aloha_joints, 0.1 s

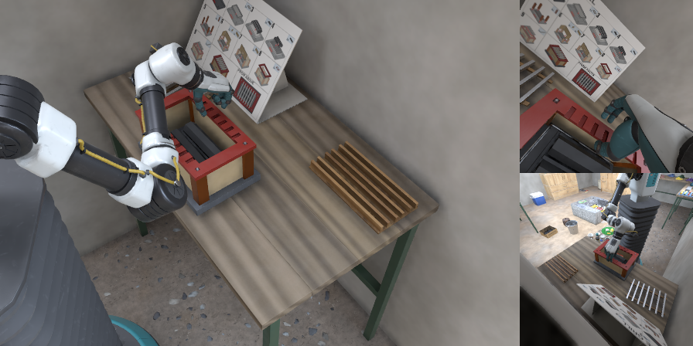R joints 6 33 100 1 -88 58, 432 -484 160, -2 -1 -100, 54 -84 0, 41, tips 15 19 125, 24 75 126, 6 75 125, -10 40 66, -22 39 60. Torso joints 450. Base. Camera -589 -498 1071, 65 -7 -76, -10 -99 0
[0.112, 0.570, 1.753, 0.012, -1.531, 1.020, 0.43, 0.015, 0.019, 0.125, 0.024, 0.075, 0.126, 0.006, 0.075, 0.125, -0.010, 0.040, 0.066, -0.022, 0.039, 0.060, 0.450, 0.000, 0.000, 0.000]

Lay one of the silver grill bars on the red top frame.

[0.108, 0.607, 1.818, 0.093, -1.508, 0.918, 0.29, 0.015, 0.026, 0.124, 0.024, 0.070, 0.125, 0.006, 0.071, 0.125, -0.010, 0.041, 0.066, -0.021, 0.039, 0.060, 0.450, 0.000, 0.000, 0.000]
